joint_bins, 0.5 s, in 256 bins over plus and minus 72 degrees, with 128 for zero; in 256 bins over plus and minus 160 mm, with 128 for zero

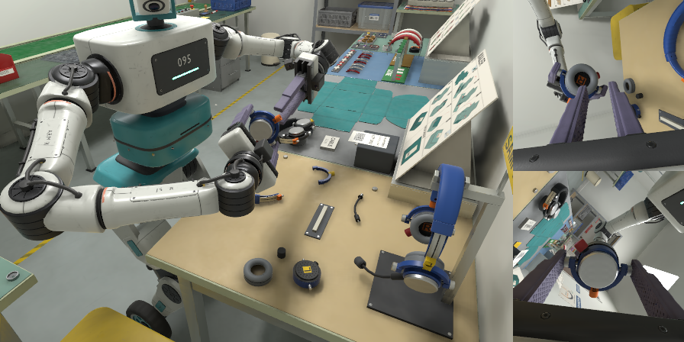R joints 69 50 -75 93 -16 70 -34, 394 -42 240, -36 93 -5, -54 -17 82, 95. L joints 61 63 -56 116 -45 55 -143, 392 62 236, -4 -94 -34, -6 35 -94, 32. Torso joints 288. Base. Camera 746 -636 592, -43 71 -56, 86 52 -1

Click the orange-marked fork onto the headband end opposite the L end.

123 122 136 112 114 144 70 111 161 109 103 124 90 148 207 63 127 128 128 128
